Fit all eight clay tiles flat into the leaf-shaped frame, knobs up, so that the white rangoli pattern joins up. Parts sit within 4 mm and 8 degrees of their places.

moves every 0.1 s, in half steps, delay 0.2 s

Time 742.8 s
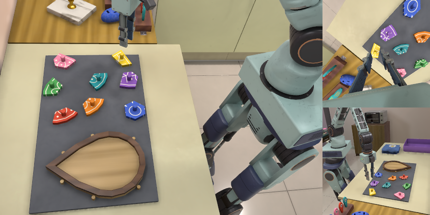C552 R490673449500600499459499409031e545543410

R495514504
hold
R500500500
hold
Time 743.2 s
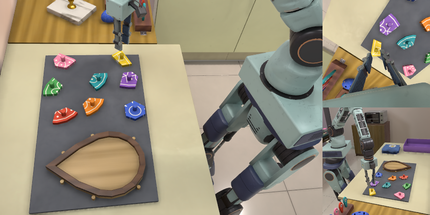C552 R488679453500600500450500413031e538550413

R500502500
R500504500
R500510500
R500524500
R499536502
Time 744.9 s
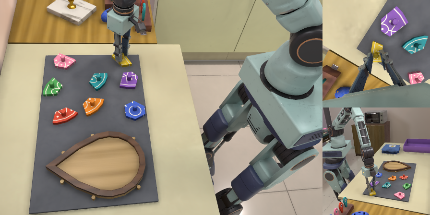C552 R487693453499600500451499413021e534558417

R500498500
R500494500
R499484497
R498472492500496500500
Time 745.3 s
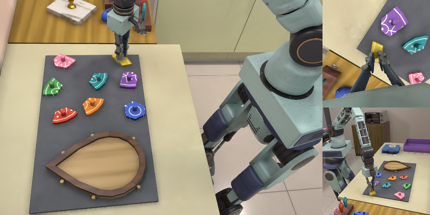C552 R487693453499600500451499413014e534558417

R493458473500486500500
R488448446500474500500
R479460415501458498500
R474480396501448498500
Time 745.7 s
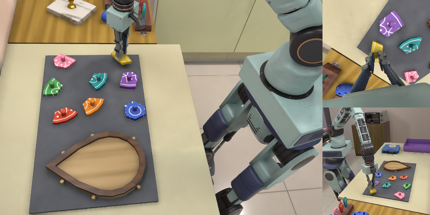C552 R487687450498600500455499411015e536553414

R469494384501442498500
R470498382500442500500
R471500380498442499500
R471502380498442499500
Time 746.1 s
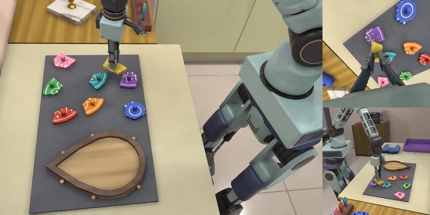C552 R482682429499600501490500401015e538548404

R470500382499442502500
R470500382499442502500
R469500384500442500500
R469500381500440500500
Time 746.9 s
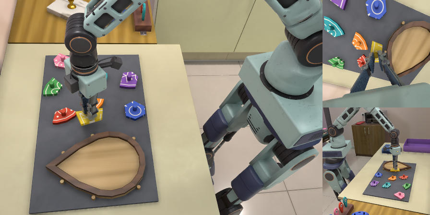C552 R469682376499600500571501430014e534552385

R477510409499456502500
R483516434499466502500
R490516462497480501500
R495514485
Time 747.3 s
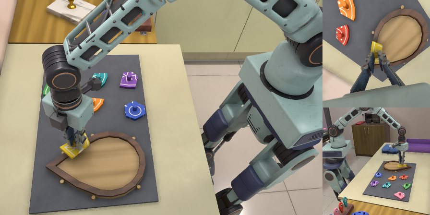C552 R464682353499600500593501463014e530559376

R499508497500498500500
hold
hold
hold
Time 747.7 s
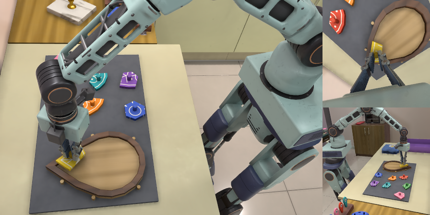C552 R463685348499600500596501472014e528563375

R499500497498502499500
R497502493498504499500
R496504495
R498506499
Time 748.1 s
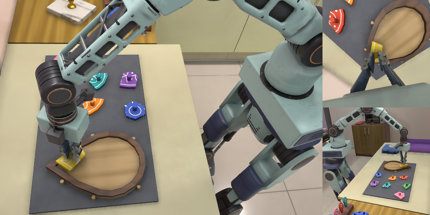C552 R463685347499600499596500471014e528563375

R502510501
R502512501
R500512500
R500512500
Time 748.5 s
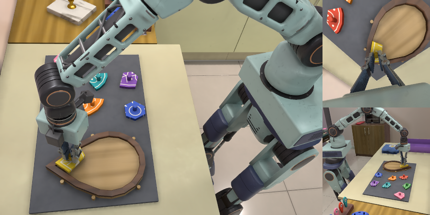C552 R462687347499600499596500471014e528565374

R500510500
R500508500
hold
hold
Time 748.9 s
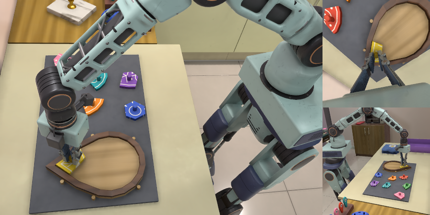C552 R462689347499600499596500471014e527566374

R500502500500500500516
hold
R500498500
R502492501
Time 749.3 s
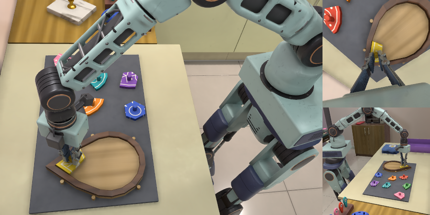C552 R462690347500600499596500471016e527566374

R501484503
R498478508500504500500
R492472528499514502500
R486470555499524502500
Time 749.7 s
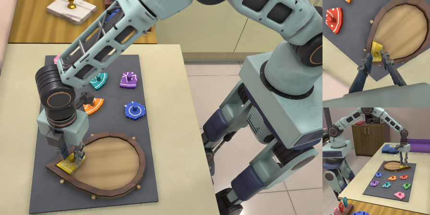C552 R462687347499600499596500470030e527565374

R479480585497536501500
R474494606496546500500
R472500616496550502500
R470500620496550502500
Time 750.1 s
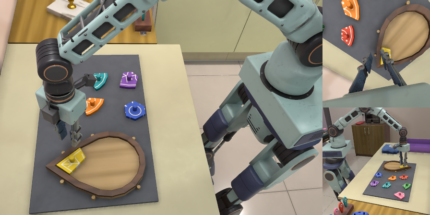C552 R459682361498600498587501451030e529561380

R473500619496552502500
R472500621498552503500
R471500618500552504500
R472500621500552504500
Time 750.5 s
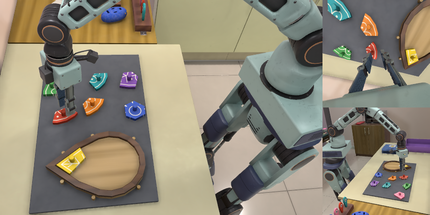C552 R452682387496600496562500421030e527562391

R471500618498550503500
R472500621500552504500
R470502620500552504500
R473502615500548504500
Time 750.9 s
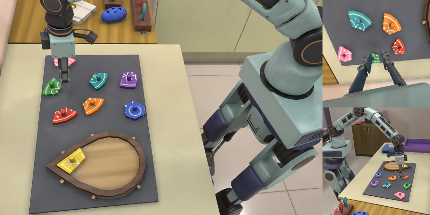C552 R446682413492600497527499404030e525566402

R475510604501544505500
R479516585501536505500
R487518553502522504500
R494514529501512503500
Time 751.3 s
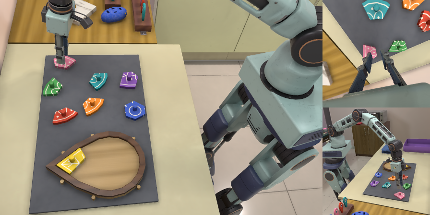C552 R440684437488599500491499400030e523574411

R497508510
R499502502502502501500
hold
hold
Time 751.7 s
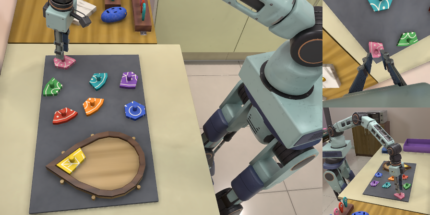C552 R438686443487599501483499401030e521579415

R499508502
R497518501
R498526499
R500528500
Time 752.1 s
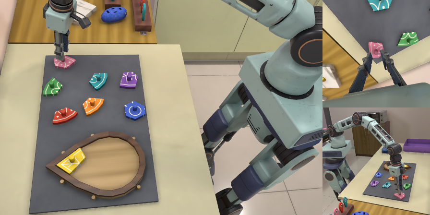C552 R438687443487599502483500401030e521579414

R500520500
R500510500500500500470
R500504500
hold
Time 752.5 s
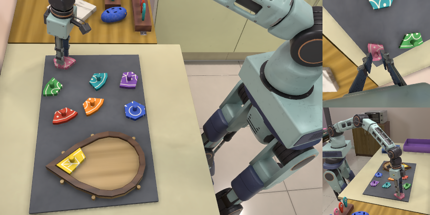C552 R438692443487599502483500401030e520582414

R500502500
hold
R500500500
R500496500
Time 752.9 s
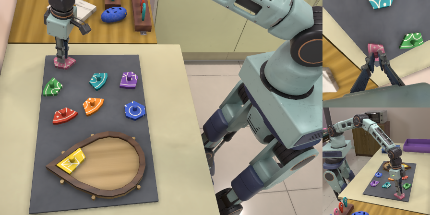C552 R438693443487599502483500401014e520583414

R501484498
R502470492500496500500
R512450472500490500500
R522436448500484500500
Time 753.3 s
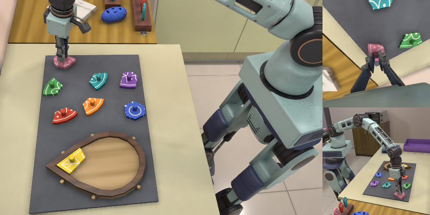C552 R438690443487599502483500401013e520582414

R535444423500474500500e527422458
R542464402499466497500
R548484393499464497500
R548494389499464497500
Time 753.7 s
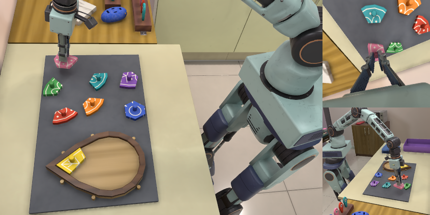C552 R444679430486599500499500400013e525568409

R548500389498462499500
R548500389500462500500
R548500389500462500500
R548500389499462497500
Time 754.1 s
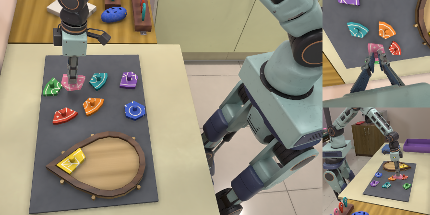C552 R455678405487599496527500404013e532556400

R549500392499464497500
R549500392498464499500
R548502389498462499500
R544508396501464498500
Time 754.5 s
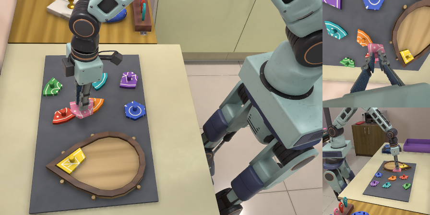C552 R466678381489599493553500415013e537549391

R535520414500472500500
R527530439498480499500
R517532464498488499500
R505522487
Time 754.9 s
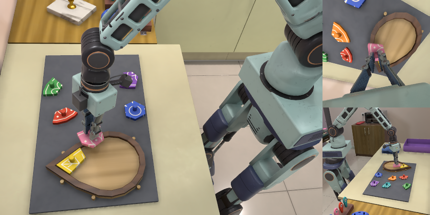C552 R475681361491599491571501430013e539547383

R501510498500498500500
R500502500
hold
hold
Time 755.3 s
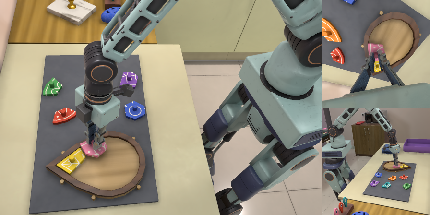C552 R476685358491599491574500433013e537550381

R500502500
R500508500499500502500
R500512500
R500512500
R500512500
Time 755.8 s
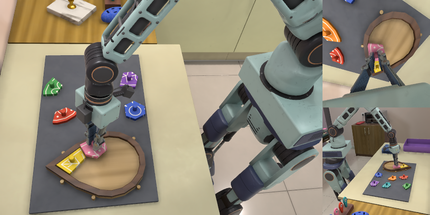C552 R476686357491599490574501433013e537550382

R499514502
R499512502
R500508500
hold
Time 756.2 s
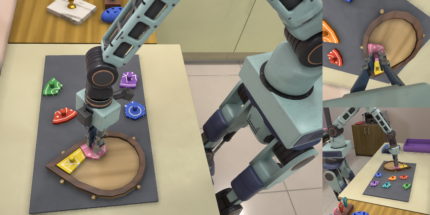C552 R476689358491599490574500433013e535552381

hold
R500500500500500500517
hold
R500496500
R500492500
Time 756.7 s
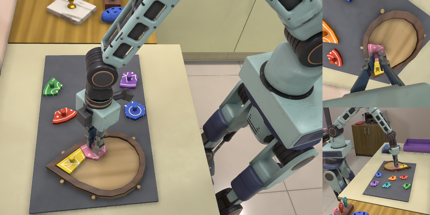C552 R476690358491599490574500433015e535552381

R500484500
R498474503
R487464513501506498500
R474462529502514497500
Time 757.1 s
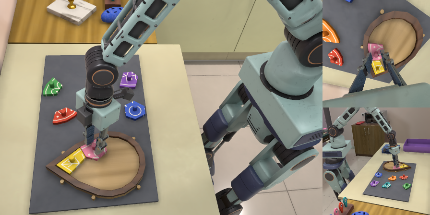C552 R476688358491599490574501433030e536551382

R448474553505526496500
R429490576507538492500
R416502590506544490500
R412508592504544489500
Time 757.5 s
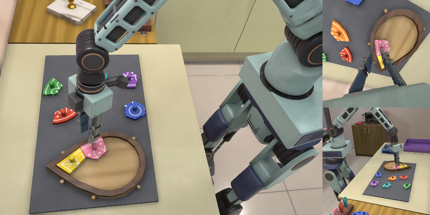C552 R470681364491599493567501426030e537550383

R429518576505536491500
R450528552503526495500
R473526526503514499500
R488520512
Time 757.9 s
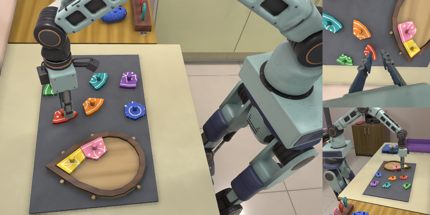C552 R453682383499600499541499409030e526564386

hold
R500502500
hold
hold
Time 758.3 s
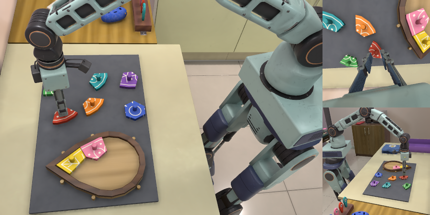C552 R449687386500600500535500406030e523570387

hold
R501508498
R503518499
R502528501
R499530502
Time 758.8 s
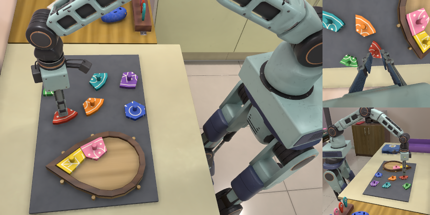C552 R449687386499600500535500406030e523570387

R500520500
R500510500500502500470
R500504500
hold
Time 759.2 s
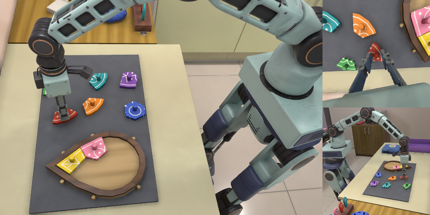C552 R449693386500600500535500406030e521573387

hold
hold
R500498500
R500494500
